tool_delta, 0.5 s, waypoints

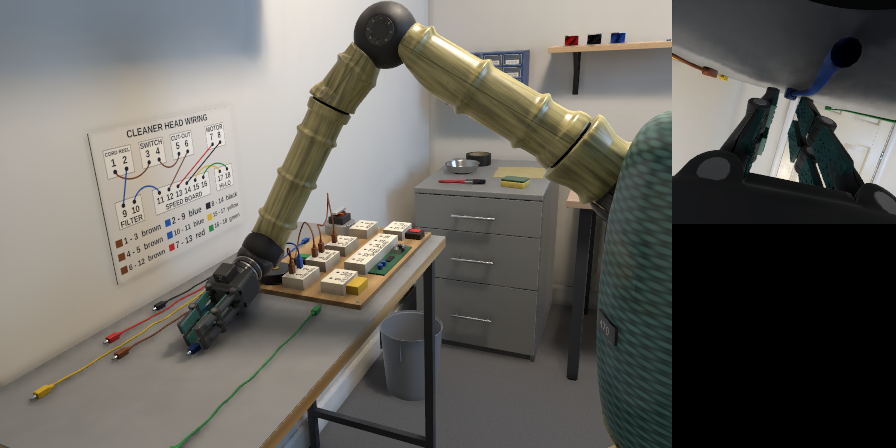R -273 465 868, -43 31 -85, 89 0 -45, 23. Camera 499, -2 31 95, 100 6 0

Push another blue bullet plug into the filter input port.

R507500502499500500490
